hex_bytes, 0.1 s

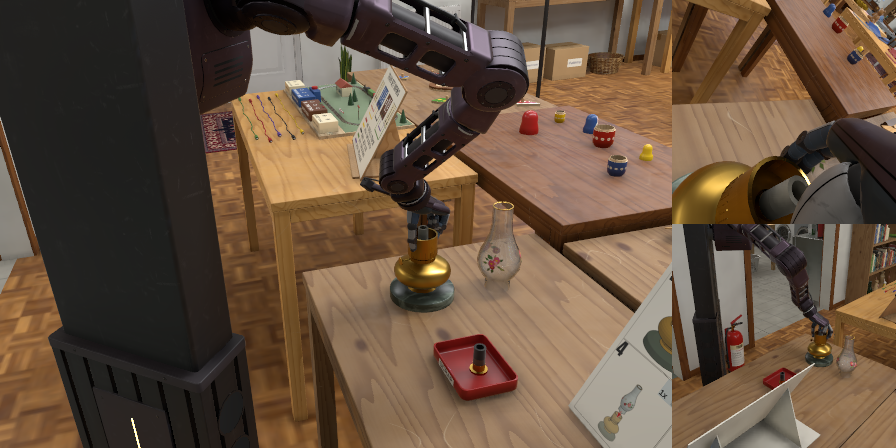R 147 555 1050, 0 100 0, 69 0 72, 51, tips 13 6 105, 21 70 106, 6 70 105, -8 36 47, -18 35 42. Base. Camera 684, -2 44 90, 100 5 0

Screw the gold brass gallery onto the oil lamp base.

8008008008008008005E48007C6800806828800800828801800800800800800800800800800
